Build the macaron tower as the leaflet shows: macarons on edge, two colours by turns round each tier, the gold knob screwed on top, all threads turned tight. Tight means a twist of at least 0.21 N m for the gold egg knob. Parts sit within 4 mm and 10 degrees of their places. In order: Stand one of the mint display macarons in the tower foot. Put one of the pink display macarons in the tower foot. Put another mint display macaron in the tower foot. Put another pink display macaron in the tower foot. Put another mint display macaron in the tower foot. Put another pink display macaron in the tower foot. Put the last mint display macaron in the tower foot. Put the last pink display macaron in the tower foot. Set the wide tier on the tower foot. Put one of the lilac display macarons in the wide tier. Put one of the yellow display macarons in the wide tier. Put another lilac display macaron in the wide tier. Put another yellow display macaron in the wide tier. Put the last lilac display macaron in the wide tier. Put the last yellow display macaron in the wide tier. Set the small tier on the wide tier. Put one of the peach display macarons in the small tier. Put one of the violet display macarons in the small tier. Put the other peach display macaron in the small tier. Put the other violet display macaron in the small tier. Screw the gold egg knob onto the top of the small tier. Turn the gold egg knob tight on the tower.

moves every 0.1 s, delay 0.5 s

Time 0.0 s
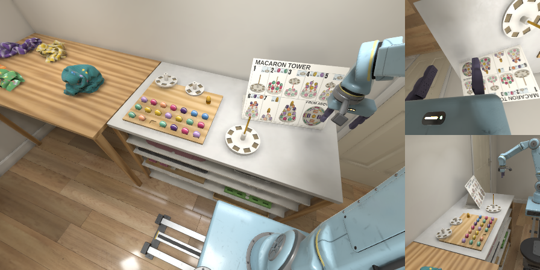C555 R595605336499600501407499536072e569519266

hold
B500503500
B500509500
B500519500
B500529500
B501538500
B501545500
B500551499
B500556499
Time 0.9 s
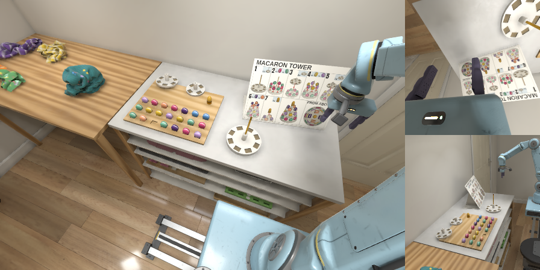C555 R595605336499600501407499536072e568520267

B501561500
B501563500
B501566499
B501566499
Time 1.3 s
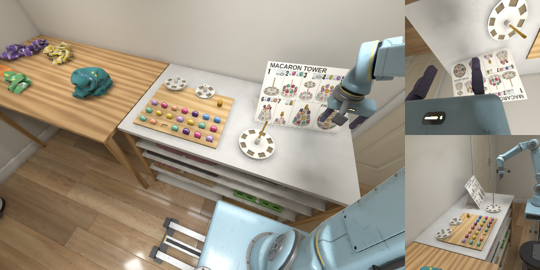C555 R595605336499600501407499536072e569520267

B500565500
B500563500
B501558500
B501554499
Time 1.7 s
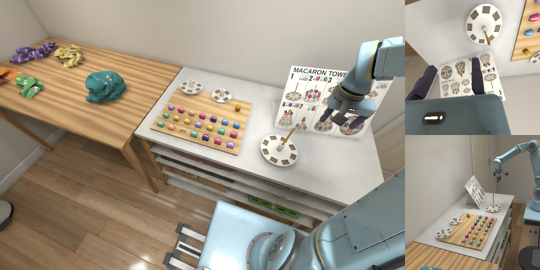C555 R595605336499600501407499536072e569519267

B500547499
B500540500
B500532500
B500524500
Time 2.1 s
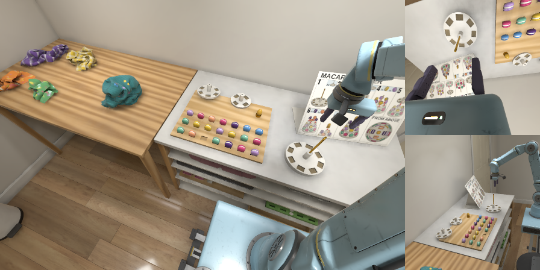C555 R595605336499600501407499536072e569519266

B500515500
hold
hold
hold
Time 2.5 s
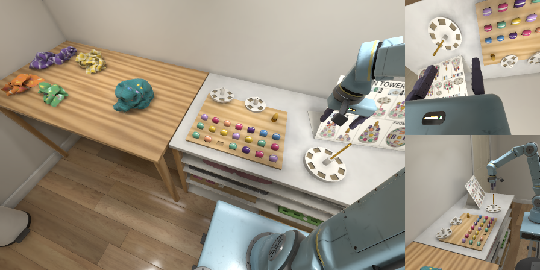C555 R596605336500600500407499536072e569519266

hold
hold
hold
R497508504500502500464
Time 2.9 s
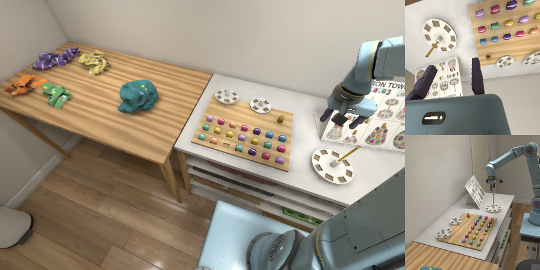C555 R595605336499600501407499536072e569519267

R493518508500506500500
R489529513500517500500
R487537516500528500500
R486538517500535500500
R486537517500538499500
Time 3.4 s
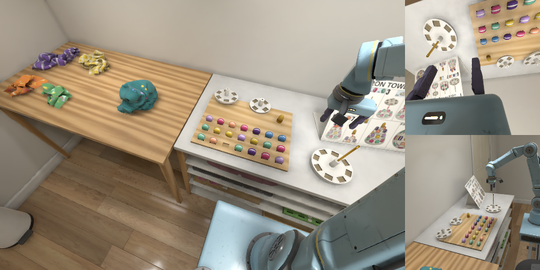C555 R595605336499600501407499536072e569520267

R486536516500539499500
R486536516501539500500
R487536516501539500500
R487535516500538500500
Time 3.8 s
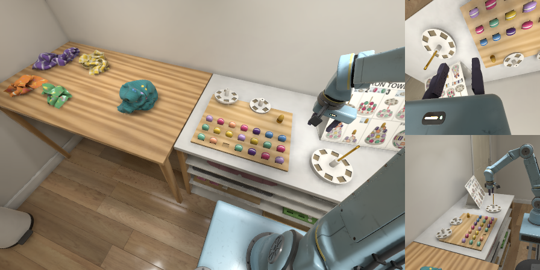C555 R591619342499600500423499563036e572524278

R486536516500538500500
R486537516500536500500
R488535515500527500500
R490533513500517500500
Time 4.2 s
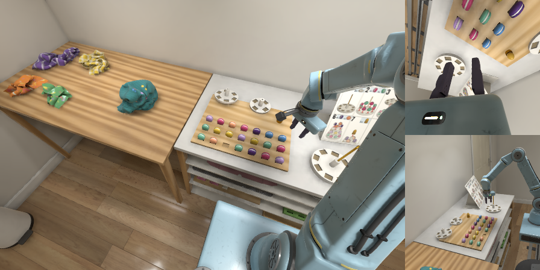C555 R584635349500600500472500596036e570530292

R493525508501508500500
R497516503
R500507500500500500500
hold
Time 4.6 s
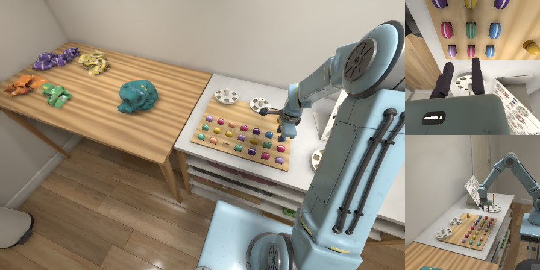C555 R579652356500600500525500597036e565539307

hold
R500500500
hold
hold
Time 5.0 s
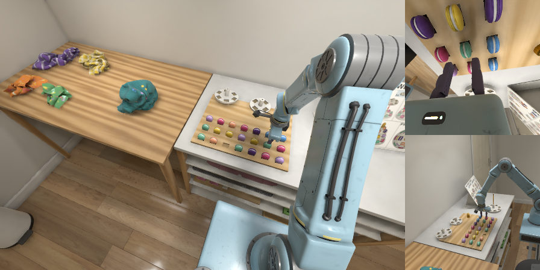C555 R576661360500600500536500593036e564545313

hold
R501508499
R502516497500501500500
R502523497
R500526497500501500500
R499521498
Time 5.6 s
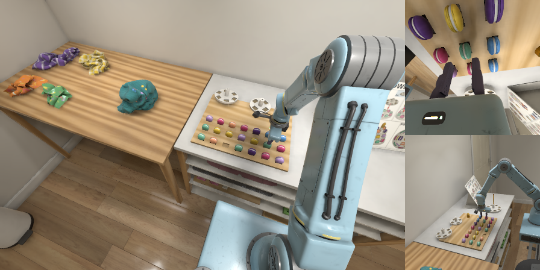C555 R576662360500600500536500593036e564545313

R499512498
R500505499
hold
hold
